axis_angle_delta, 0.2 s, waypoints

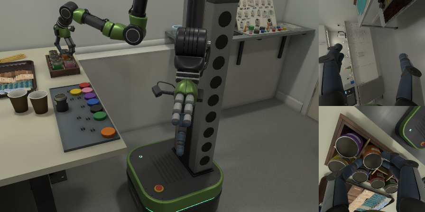R 456 -474 823, -1 4 -100, -65 76 3, 42, tips 0 -29 145, 12 29 146, -12 30 147. L 323 599 952, 48 75 -45, -25 -38 -89, 126, tips 0 75 145, 12 -74 147, -12 -74 147. Base. Camera 573 1020 1306, -36 -79 -50, -91 41 3

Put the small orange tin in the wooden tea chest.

right position: 0.0 0.0 0.0; gripper: 5.1; thumb: 0.0 -0.5 0.0; index: 0.0 0.4 0.0; middle: 0.0 0.4 0.0
left position: 0.0 0.0 0.0
base: 0.0 0.0 0.0
